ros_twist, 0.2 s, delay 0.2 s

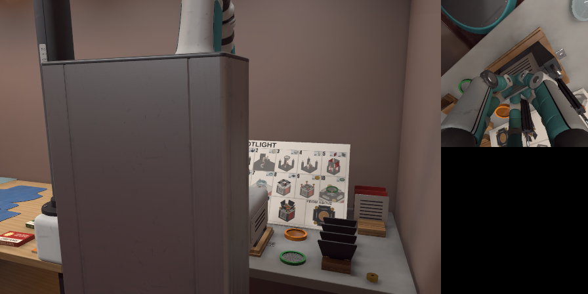R 387 50 927, 1 0 -100, 100 -2 1, 9, tips 0 -10 145, 11 -3 147, 7 12 147, -7 12 147, -10 -3 148. Base. Camera -491 -257 1262, 92 35 -17, 36 -93 -1

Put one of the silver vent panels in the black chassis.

twist: {linear: {x: 0.000, y: 0.001, z: -0.019}, angular: {x: 0.00, y: 0.00, z: 0.00}}
gripper: {position: 0.000}
thumb: {thumb_x: 0.000, thumb_y: 0.000, thumb_z: 0.000}
index: {index_x: 0.000, index_y: 0.000, index_z: 0.000}
middle: {middle_x: 0.000, middle_y: 0.000, middle_z: 0.000}
ring: {ring_x: 0.000, ring_y: 0.000, ring_z: 0.000}
little: {little_x: -0.005, little_y: 0.005, little_z: 0.000}
cmd_vel: {linear: {x: 0.000, y: 0.000}, angular: {z: 0.00}}
